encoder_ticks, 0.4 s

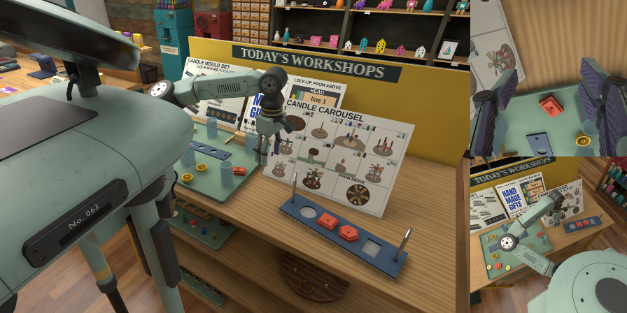R joints -36 109 67 114 63 102 23, 584 -176 152, 0 -1 -100, -96 29 -1, 68. Torso joints 619. Base. Camera -120 -442 652, 72 40 -56, 48 -88 -2
1641,3284,2811,3340,2769,3204,2305,68,619,0,0,2048

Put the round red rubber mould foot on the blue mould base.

1462,3268,2771,3362,2756,3240,2449,68,619,0,0,2048
